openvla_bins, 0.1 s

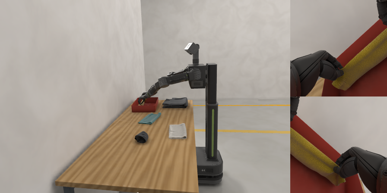R -19 34 2530, -27 92 27, -95 -31 9, 2, tips 14 34 103, 18 49 105, 4 49 105, -11 43 102, -23 45 91. L -49 77 2348, -28 92 26, 95 31 -9, 0, tips 13 -35 104, 17 -48 106, 3 -47 106, -10 -41 103, -23 -42 92. Base. Camera 676, -6 -97 -22

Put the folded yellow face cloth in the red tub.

132 132 128 127 128 127 0 128 128 128 128 128 128 128 128 128 128 128 128 128 128 128 132 132 128 128 128 127 0 128 128 128 128 128 128 128 128 128 128 128 128 128 128 128 128 128 128
